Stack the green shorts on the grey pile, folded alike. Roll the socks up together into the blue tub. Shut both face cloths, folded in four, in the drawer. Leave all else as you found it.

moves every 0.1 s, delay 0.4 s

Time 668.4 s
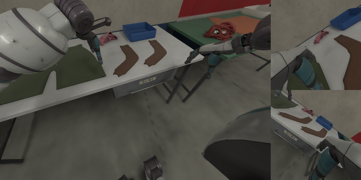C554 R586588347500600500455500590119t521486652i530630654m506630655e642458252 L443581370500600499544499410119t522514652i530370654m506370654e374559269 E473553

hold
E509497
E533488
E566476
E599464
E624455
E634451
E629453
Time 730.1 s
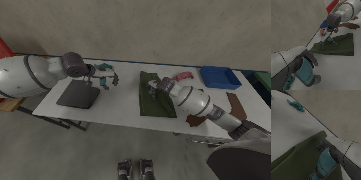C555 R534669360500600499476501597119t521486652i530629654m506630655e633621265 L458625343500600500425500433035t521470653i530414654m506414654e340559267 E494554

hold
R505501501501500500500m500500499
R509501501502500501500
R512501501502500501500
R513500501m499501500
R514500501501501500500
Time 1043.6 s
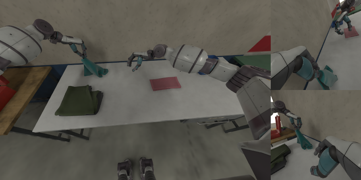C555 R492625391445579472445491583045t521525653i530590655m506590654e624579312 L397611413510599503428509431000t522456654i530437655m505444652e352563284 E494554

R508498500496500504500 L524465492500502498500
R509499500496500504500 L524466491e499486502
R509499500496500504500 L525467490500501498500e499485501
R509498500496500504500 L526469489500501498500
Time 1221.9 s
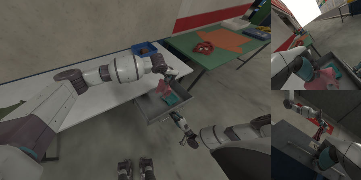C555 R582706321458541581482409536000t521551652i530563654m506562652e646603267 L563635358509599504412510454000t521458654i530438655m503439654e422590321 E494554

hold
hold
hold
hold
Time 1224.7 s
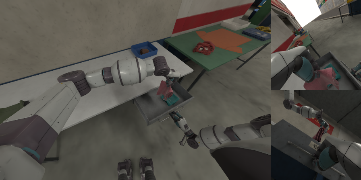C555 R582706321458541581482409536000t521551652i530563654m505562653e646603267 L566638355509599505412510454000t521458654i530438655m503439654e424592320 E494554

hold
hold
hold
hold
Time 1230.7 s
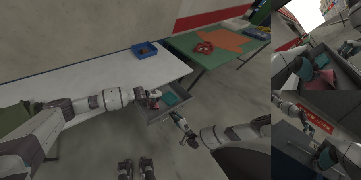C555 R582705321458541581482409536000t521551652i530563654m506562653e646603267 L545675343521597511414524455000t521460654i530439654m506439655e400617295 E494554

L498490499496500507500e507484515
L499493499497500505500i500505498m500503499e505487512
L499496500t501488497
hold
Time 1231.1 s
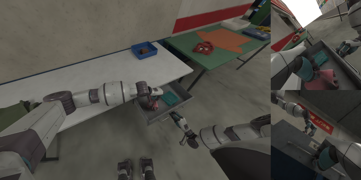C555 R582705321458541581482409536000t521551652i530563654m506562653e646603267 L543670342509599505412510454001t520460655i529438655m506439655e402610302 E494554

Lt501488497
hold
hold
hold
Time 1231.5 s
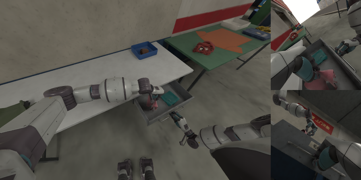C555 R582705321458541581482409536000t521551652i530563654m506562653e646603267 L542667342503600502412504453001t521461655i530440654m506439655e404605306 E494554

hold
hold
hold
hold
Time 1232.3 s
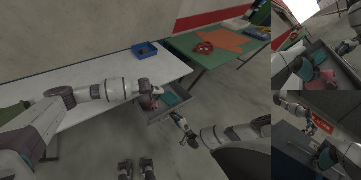C555 R582705321458541581482409536000t521551652i530563654m506562653e646603267 L542667342503600502412504454001t521461655i530440654m506439655e404605307 E494554

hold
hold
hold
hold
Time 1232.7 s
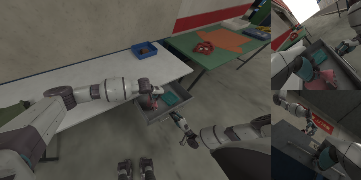C555 R582705321458541581482409536000t521551652i530563654m506562653e646603267 L542667342503600502412504454001t521461655i530440654m506439655e404605307 E494554

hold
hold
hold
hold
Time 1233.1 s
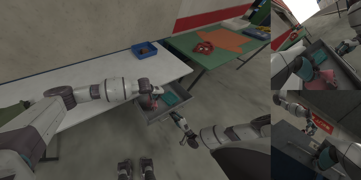C555 R582705321458541581482409536000t521551652i530563654m506562653e646603267 L542667342503600502412504454001t521461655i530440654m506439655e404605307 E494554

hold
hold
L499500499499500502500t502485496i499505498m500503498
L498501498498500504500t503474492i499513495m501507496
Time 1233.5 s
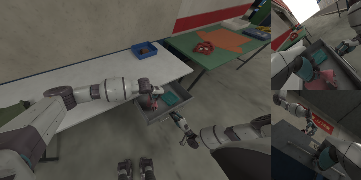C555 R582705321458541581482409536000t521551652i530563654m506562653e646603267 L542667342503600502412504454001t521461655i530440654m506439655e404605307 E494554

L498501498498500504500t505462485i498521490m501511494
L498502498497500504500t506457481i498524488m502512493
Rt504532485 L498502499497500505500m502512493
L498502499497500505500
L498503499498500505500
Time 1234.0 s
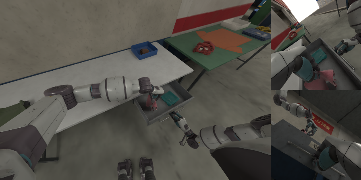C555 R582705321458541581482409536000t521551652i530563654m506562653e646603267 L542668341500600500411500453000t521460655i531440654m506439655e405604307 E494554

L498504499497500506500
L499504499497500506500
L500505500497500507500
L500506500496500508500
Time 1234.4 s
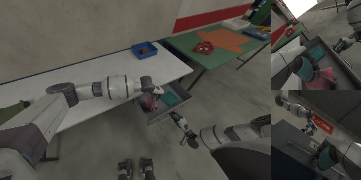C555 R582705321458541581482409536000t521551652i530563654m506562653e646603267 L540669341493600496412492454000t522459654i530440654m511439655e408603310 E494554

L502506501496500508500
L503508501496500508500
L503511501495500509500
L504513502495500509500
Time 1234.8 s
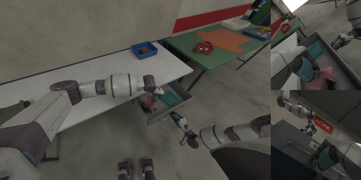C555 R582705321458541581482409536000t521551652i530563654m506562653e646603267 L539671340484598492413481454000t522459654i530440654m510439655e412601312 E494554

L506513503495500509500e527495509
L508513504496500507500
L511512506498500506500
L514513507498500505500
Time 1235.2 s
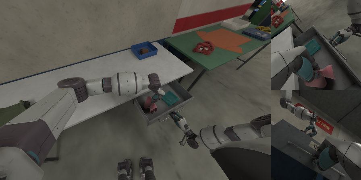C555 R582705321458541581482409536000t521551652i530563654m506562653e646603267 L540675340471595485416468456000t522459654i530440654m510440654e420599316 E494554

L516512508498500504500
L516512508498500503500
L515512508499500503500
L514511508500500502500
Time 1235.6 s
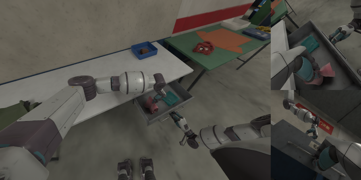C555 R582705321458541581482409536000t521551652i530563654m506562653e646603267 L543680342462590480420457458000t522459654i530440654m510440654e431599318 E494554

L514510507500500501500
L513510507500500501500e520508495
L513510507500500501500e520514491
L512510506e519512492
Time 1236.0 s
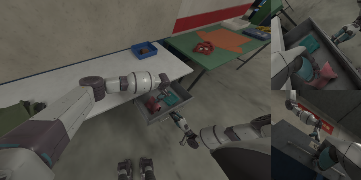C555 R582705321458541581482409536000t521551652i530563654m506562653e646603267 L549685345458588477422452459000t522459654i530440654m510440654e443600319 E494554

L510509505500500501500
L510508505
L509508505501500500500
L508508504502501499500
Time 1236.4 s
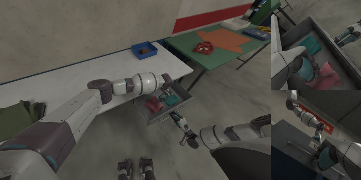C555 R582705321458541581482409536000t521551652i530563654m506562653e646603267 L555689348456587476423450460000t522459654i530440654m510440654e452604316 E494554

L507507504
L507507503501500499500
L507505503
L506506503500500499500
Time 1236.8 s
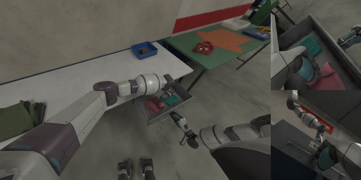C555 R582706321458541581482409536000t521551652i530563654m506562653e646603267 L560694351456587476423450460000t522459654i530440654m510440654e459606315 E494554

L506505503501500499500
L505505503501500499500
L505504502
L503503501
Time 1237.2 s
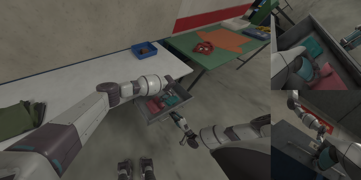C555 R582706321458541581482409536000t521551652i530563654m506562653e646603267 L563697352457587477423451460000t522459654i530440654m510440654e463606314 E494554

hold
hold
hold
L501501501500499499500
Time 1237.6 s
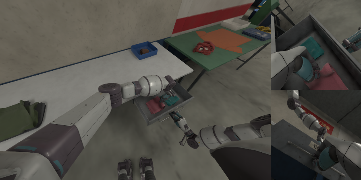C555 R582706321458541581482409536000t521551652i530563654m506562653e646603267 L565699354458588478422452459000t522459654i530440654m510440654e466607313 E494554

L503503502501498499500
L504504502501497499500
L505505502501497498500
L504506503502496498500
L504506504502495497500
L504505503502495497500
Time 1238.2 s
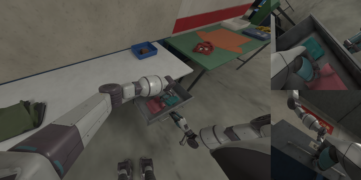C555 R582706321458541581482409536000t521551652i530563654m506562653e646603267 L565699354459589478422454458000t522459654i530440654m510440654e466608312 E494554

L503504502502496497500
L503503501502496497500
L501503501501497498500
hold
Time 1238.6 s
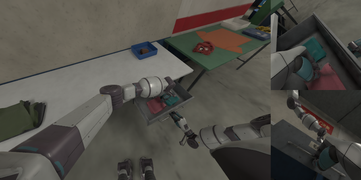C555 R582706321458541581482409536000t521551652i530563654m506562653e646603267 L568702355463590477423457453000t522459654i530440654m510440654e467609311 E494554

Ri499478490m501496497
hold
hold
Rm500495497 L501498500t503463485i498520490m497510494
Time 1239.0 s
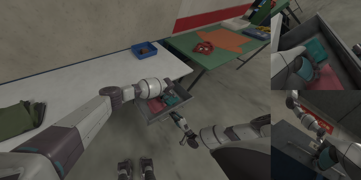C555 R582706322458541581482409536000t521551652i530563654m506562653e646603267 L569704356468592477424461447000t522459654i530440654m510440654e466611310 E494554

L501497500t501483493i499500498m496495498
L501496500501499500500t500507499i500478501m496477501
L501496500t500517499i500473500m498475500
L501496500t500521500i500475499m498479500
L501496500t500513500i500486499m499488500
L501496500t500503500i500496500
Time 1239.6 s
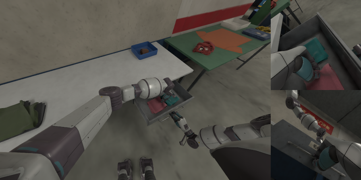C555 R582706321458541581482409537000t521551652i530563654m506562652e646603267 L569703356468592477424461447000t522458654i530438655m508438654e466611310 E494554

L501497500m500498501
L501498500
hold
hold
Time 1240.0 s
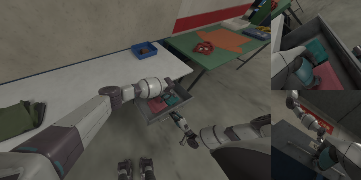C555 R582706321458541581482409537000t521551652i530563654m505562652e646603267 L569702356468592478425461446042t521474653i530410654m506412654e465610311 E494554

hold
L500495500e497496504
L501489501501501499500e495494506
L501486501501501498500
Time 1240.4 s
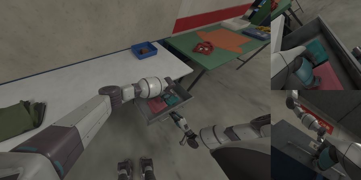C555 R582706321458541581482409537000t521551652i530563654m505562652e646603267 L570701356468592478425461446046t522475653i530409655m505409655e465610311 E494554

L501486500501501498500
L499486500501501498500
L498484499502501497500
Rm501496498 L494483496503502496500
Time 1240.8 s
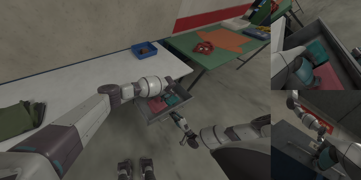C555 R582705321458541581482409537000t521551652i530563654m505562652e646603267 L570697356469593479424463447045t522475653i530409655m505409655e464609312 E494554

L489482492503502495500
L483483488503502494500
L479485485503503494500e458500500
Rm500495497 L478489484503503494500
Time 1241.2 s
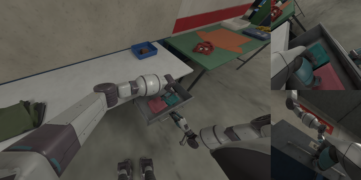C555 R582705321458541581482409537000t521551652i530563654m505562652e646603267 L570691356473595482422467447045t522475653i530409655m505409655e459607313 E494554

L478492485503503494500
L479497485503502495500
L480498487503502495500
L482499487502502495500
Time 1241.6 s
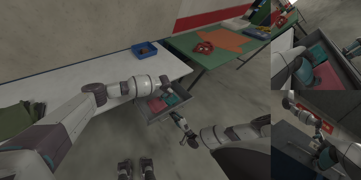C555 R582705321458541581482409537000t521551652i530563654m506562653e646603267 L563684351481597488417477449045t522475653i530409655m505409655e444608314 E494554

L484499488501502496500
L486499490501501497500
L487500491501501497500
L488500491501501497500e482500494
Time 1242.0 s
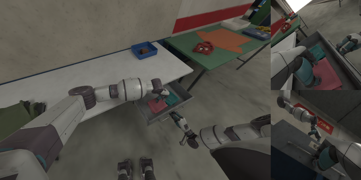C555 R582705321458541581482409537000t521551652i530563654m506562653e646603267 L554683346489599494414487451045t522475653i530409655m505409655e428610311 E494554

L490500493501501498500
L495499496501501499500
L498501498
hold
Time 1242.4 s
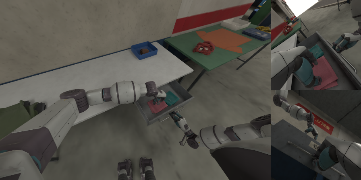C555 R582705321458541581482409537000t521551652i530563654m506562653e646603267 L548682342494600496413493452045t522475653i530409655m505409655e418612307 E494554

Rm501496498
L500501500
L498504500501500499500
L496508499501500498500
Rm500495497 L494513499501501497500
